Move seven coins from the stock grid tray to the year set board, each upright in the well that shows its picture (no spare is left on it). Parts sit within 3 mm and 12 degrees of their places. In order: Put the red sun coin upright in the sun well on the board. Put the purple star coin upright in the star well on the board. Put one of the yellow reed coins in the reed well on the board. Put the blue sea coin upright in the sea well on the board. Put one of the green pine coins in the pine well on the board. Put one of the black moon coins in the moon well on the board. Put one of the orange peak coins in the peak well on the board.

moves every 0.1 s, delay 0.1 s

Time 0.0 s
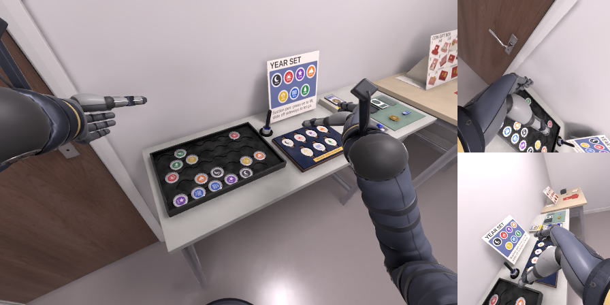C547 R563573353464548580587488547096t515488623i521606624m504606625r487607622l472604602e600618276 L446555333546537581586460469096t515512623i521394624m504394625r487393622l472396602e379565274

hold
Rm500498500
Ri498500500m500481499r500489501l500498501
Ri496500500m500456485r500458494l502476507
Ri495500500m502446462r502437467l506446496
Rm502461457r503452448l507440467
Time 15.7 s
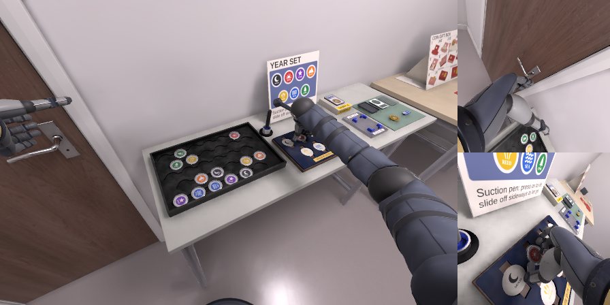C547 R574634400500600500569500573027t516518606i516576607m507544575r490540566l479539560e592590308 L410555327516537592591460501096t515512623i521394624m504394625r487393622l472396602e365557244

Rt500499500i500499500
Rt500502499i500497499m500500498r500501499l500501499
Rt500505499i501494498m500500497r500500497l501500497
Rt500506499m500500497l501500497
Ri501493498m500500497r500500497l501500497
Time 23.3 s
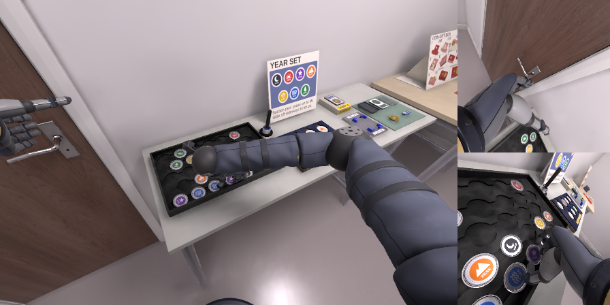C547 R502637347500600500566500575028t516517607i516577607m507544574r490540566l479539559e564573321 L410555327516537592591460501096t515512623i521394624m504394625r487393622l472396602e365557245

Rt500499500
Rt500502500i501497500m500500499r500500499l500501499
Rt500505499i501494499m500500497r500500497l501500498
Rt500506499i501493499l501500497
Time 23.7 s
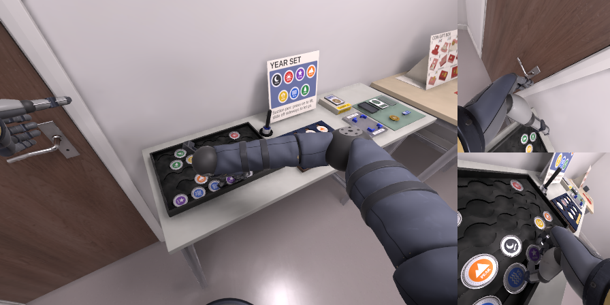C547 R502637347500600500567500575026t516519606i516575607m507544574r490540565l479539559e564573321 L410555327516537592591460501096t515512623i521394624m504394625r487393622l472396602e365557244

Rm500500497r500500497l501500497
Rm500500497r500500497
Rm500500497l500500498
R500499499m500500497r499500497l500500498
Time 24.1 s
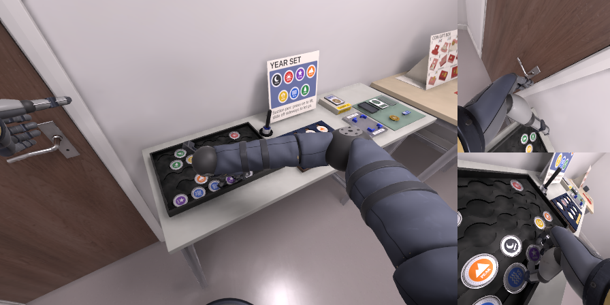C547 R502637347500600500567500575025t516519607i517575607m507544569r491540561l479539555e564573321 L410555327516537592591460501096t515512623i521394624m504394625r487393622l472396602e365557245

R500496499500499500500e501494501
R500485500m500500497r500501497l500501498e500479504
R501469501e499461506
R509463506500499500500m500500497l500501498e510463503
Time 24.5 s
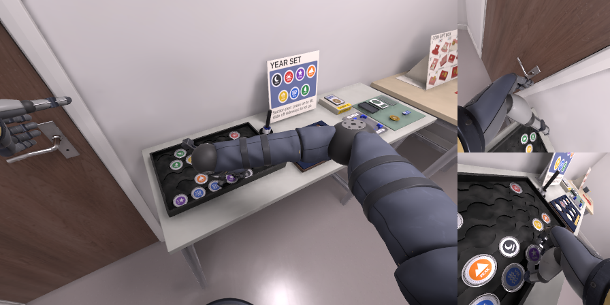C547 R502632347500600500566500575025t516519607i516575608m507544566r490540558l479540553e564569322 L410555327516537591591460501096t515512623i521394624m504394625r487393622l472396602e365557244

R522469515500496500500e524474499
R534481522499493500500m500501498r499501499l500501499e536483495 Le500499499
R541491527499491500500e542489492
R543495529500491500500e542492489
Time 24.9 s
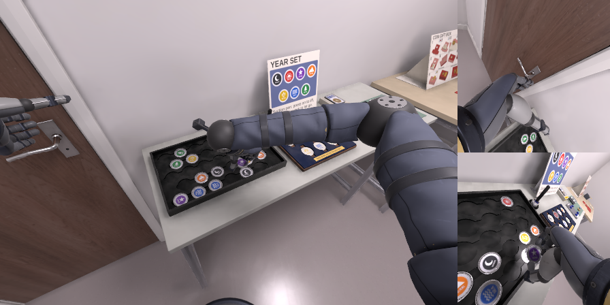C547 R513621354500600500560500580026t516519607i516575608m507544563r490541557l478541551e574557322 L410555327516537592591459501096t515512623i521394624m504394625r487393622l472396602e366558245

R543498528500491500500r500502499e541499486
R542496529500491500500
R543497529500491500500
R543497530501491500500
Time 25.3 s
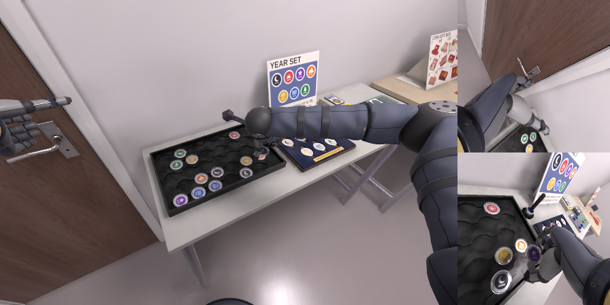C547 R531620367500600499548501588026t516519607i516575608m507545563r490543556l478541551e591555317 L410555327516537592591460501096t515512623i521394624m504394625r487393622l472396602e365557244

R543499529501491500500
R543500528501491500500
R543500529500491500500e521499485
R543501529500491500500e517499488
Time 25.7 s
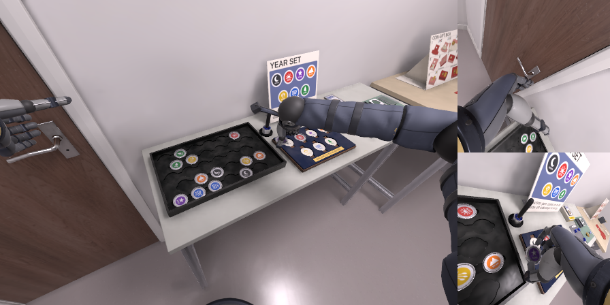C547 R550620381500600500536500593026t516519607i516575608m507545563r490543556l478541551e604555310 L410555327516537592591460501096t515512623i521394624m504394625r487393622l472396602e365557244

R543502529501491500500e514501490
R543503528501491500500e511502492
R543502529500491500500e506503495
R542503529500491500500e501504499
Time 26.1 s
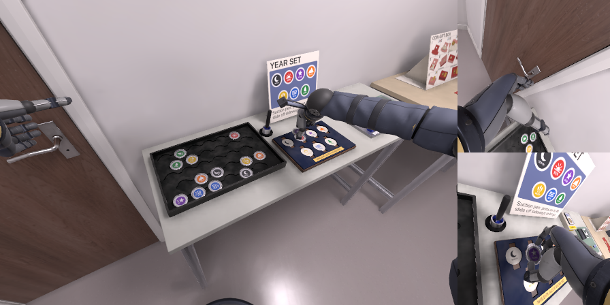C547 R569621394500600499522501598026t516519607i516575608m507545563r490543556l478541551e610555305 L410555327516537591591460501096t515512623i521394624m504394625r487393622l472396602e365557244

R542504528501490500500
R536510524501491500500
R525519517
R513521510500498500500
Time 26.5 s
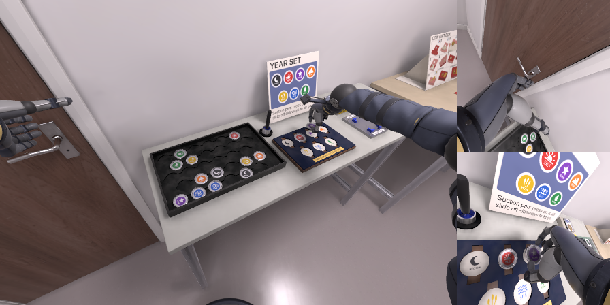C547 R586624405500600500509500600026t516519607i516575608m507545563r490543556l478541551e609559306 L410556327516537592591460501096t515512623i521394624m504394625r487393622l472396602e365557244

R505513504
R500505501
hold
hold
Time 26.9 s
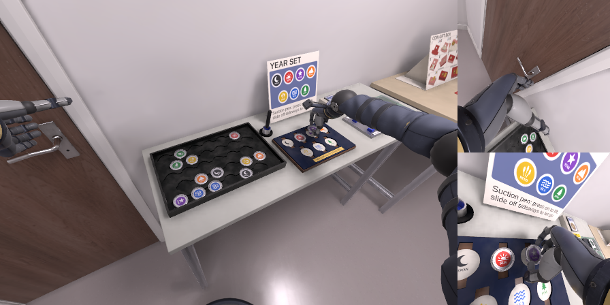C547 R588629407500600500508500600026t516519607i516575608m507545563r490543556l478541551e606563307 L410556327516537591591460501096t515512623i521394624m504394625r487393622l472396602e365557244

hold
hold
R499505499
R499511498
R499512499
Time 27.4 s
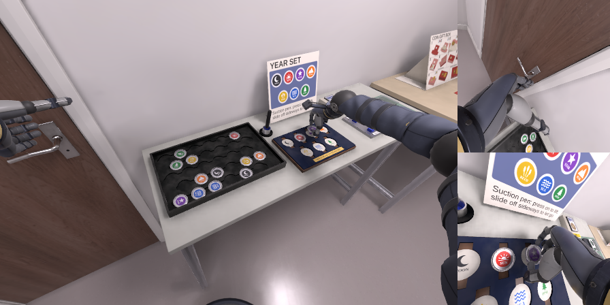C547 R588630407500600500508500600026t516519607i516575608m507545563r490543556l478541551e606563307 L410556327516537592591460501096t515512623i521394624m504394625r487393622l472396602e365557244

R500510500
R500506500
hold
hold
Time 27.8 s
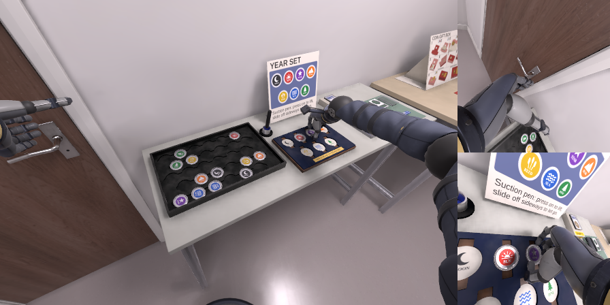C547 R587634407500600500508500600026t516519607i516575608m507545563r490543556l478541551e606565308 L410556327516537591591460501096t515512623i521394624m504394625r487393622l472396602e365557244

hold
Rt500503500i500497499
Rt500501500i500499500
Rt499498500i500502500
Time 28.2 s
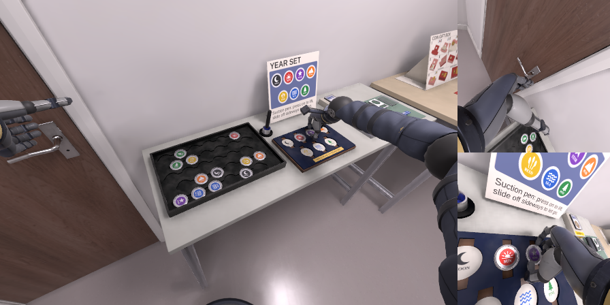C547 R587635407500600500508500600026t516519607i516575608m507545563r490543556l478541551e606565308 L410556327516537592591460501096t515512623i521394624m504394625r487393622l472396602e365557244

Rt499497501i500503500
Rt500497500i500503500m500500501
Rm500499505r500499502l501498502
Rt500499500
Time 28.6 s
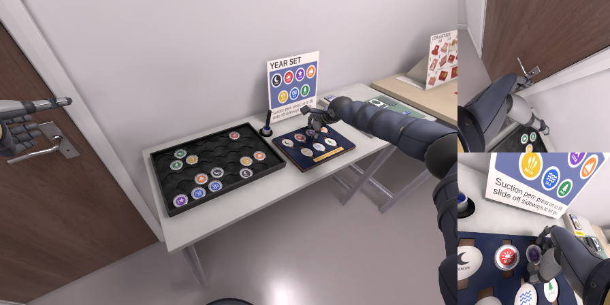C547 R587635407500600500508500600030t516516607i516578608m507545563r490543556l478541551e606565308 L410556327516537592591460501096t515512623i521394624m504394625r487393622l472396602e365557244

Rl500499502
R500498500r500500502
R500495500l500500501
R498484499m500500502r500498503l500500503
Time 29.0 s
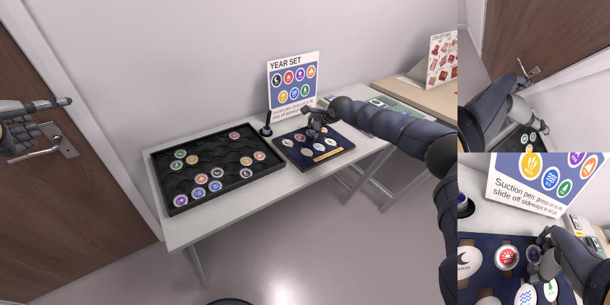C547 R587634407500600500508500600030t515516607i516578608m507544568r490542559l478540553e606565308 L410556327516537592591460501096t515512623i521394624m504394625r487393622l472396602e365557244

R495470497m500500504r500498503l501500504e507484497
R485468492500503500500m500500505r500498503e507479496
R471479485500508500500r500499503l501499502
R461489480500511500500m500500502r500500502l500500502
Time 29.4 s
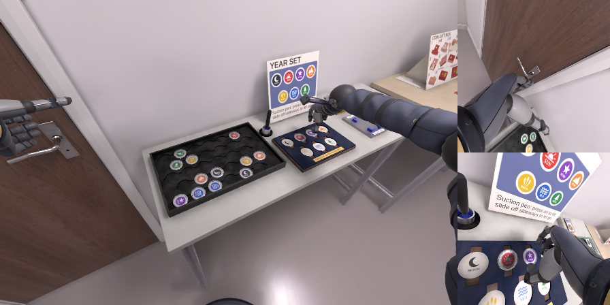C547 R582623404500600500512500599030t515516607i516578608m507544572r490540563l479539557e608559306 L410556327516537592591460501096t515512623i521394624m504394625r487393622l472396602e365558244

R457495478500511500500m500500501r500500502l500500502
R455497478500511500500
R455498477500512500500r500501502e488495510
R455498477499512500500m500500501e482493512
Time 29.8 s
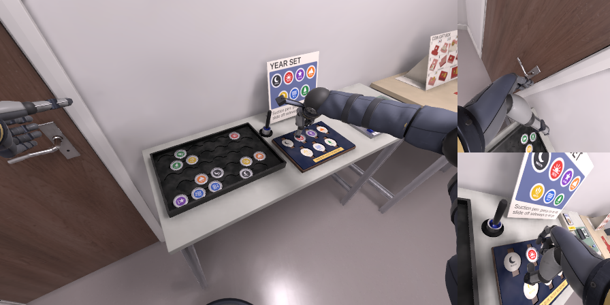C547 R564621394500600501529499596030t515516607i516578608m507544574r490539565l479539559e607557307 L410556327516537591591460501096t515512623i521394624m504394625r487393622l472396602e365557244

R455499476499511500500
R455500477499511500500
R455502477499512500500
R455503477499512500500
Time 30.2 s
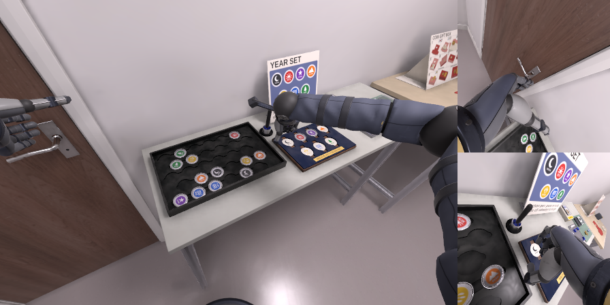C547 R545620384500600500545500589030t515516607i516578608m507544574r490540566l479539560e599554313 L410555327516537592591460501096t515512623i521394624m504394625r487393622l472396602e365557244

R455503477500511500500e467502516
R456503477500511500500e464500515
R458504478500513500500
R465511482499511500500
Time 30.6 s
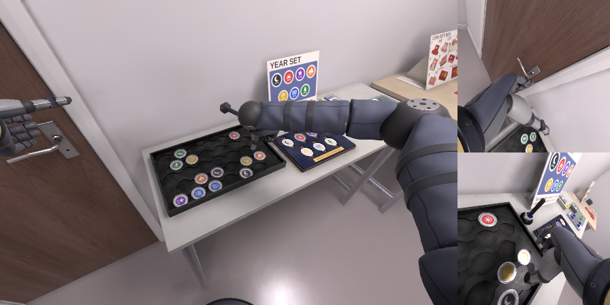C547 R525622373500600501560499580030t515516607i516578608m507544574r490540566l479539560e584555319 L410555327516537592591460501096t515512623i521394624m504394625r487393622l472396602e365557244

R476522488
R487523493
R496513497
R500504500
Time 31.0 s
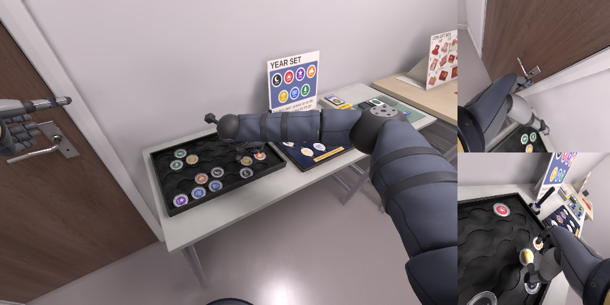C547 R516629368500600500566500575030t515516607i516578608m507544574r490540566l479539560e573561322 L410555327516537591591460501096t515512623i521394624m504394625r487393622l472396602e365557244

hold
hold
R500500500
hold
R500504499
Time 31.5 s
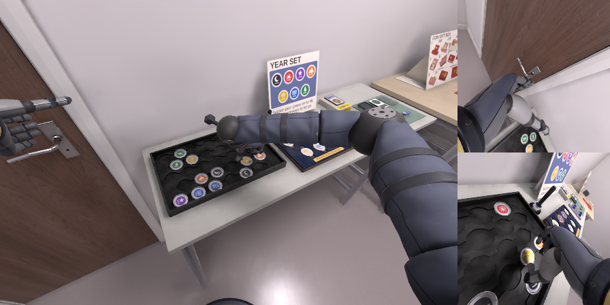C547 R516630368500600500566500575030t515516607i516578608m507544574r490540566l479539560e573562322 L410555327516537592591460501096t515512623i521394624m504394625r487393622l472396602e365557244

R500511499
R500515499e498504500
R500514500
R500511500
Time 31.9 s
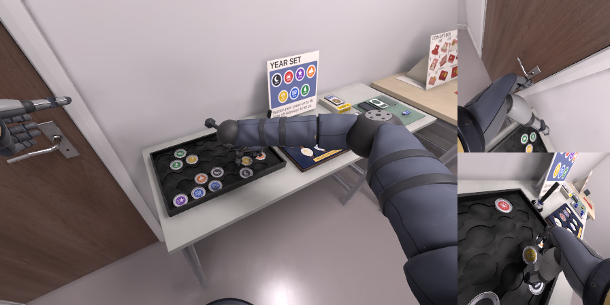C547 R516634368500600500566500575030t515516607i516578608m507544574r490540566l479539560e572563322 L410555327516537592591460501096t515512623i521394624m504394625r487393622l472396602e365557244

R500508500
R500504500
Rt501500500
Ri499500500
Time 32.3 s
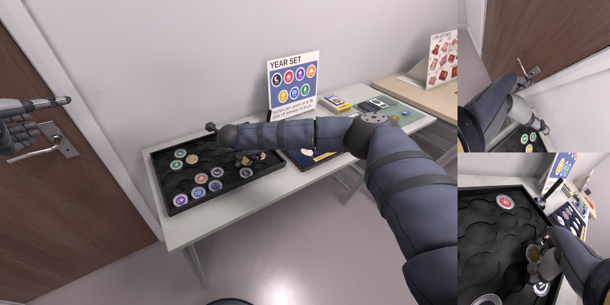C547 R516637368500600500566500575030t515516607i516578608m507544574r490540566l479539560e572565322 L410555327516537592591460501096t515512623i521394624m504394625r487393622l472396602e365557245

Rt501499500
hold
Rt502505499i501495500
hold
Rt501505500i500498500
Rt500499500
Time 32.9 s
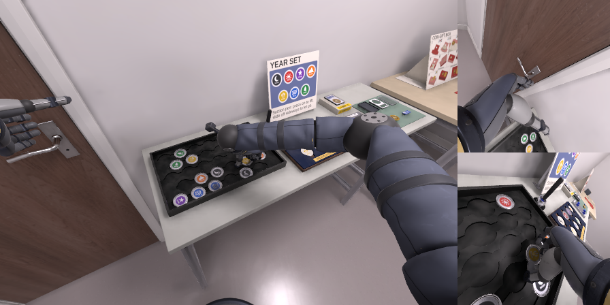C547 R516637368500600500566500575025t517519607i516575607m507544574r490540566l479539560e572565322 L410555327516537592591460501096t515512623i521394624m504394625r487393622l472396602e365557245

Rt499502499i500497499m500500499r500500499l500500499
Rt500504499i501494499m500500497r500500497l500500497
Rt500506499i501493499l501500497
Rm500500497r500500497
Rm500500497r500500497l501501498
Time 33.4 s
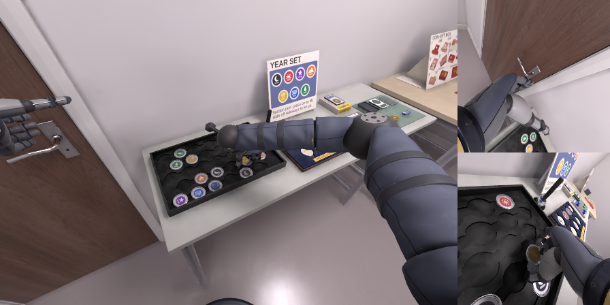C547 R516637368500600500566500575025t516519607i516575607m507544572r490540564l479539557e572565322 L410555327516537592591460501096t515512623i521394624m504394625r487393622l472396602e365557245

Rm500500497l500500498
R500499500m500500497r500500497l500500498
R500495500m500500497r500500497l500500498
R501484500
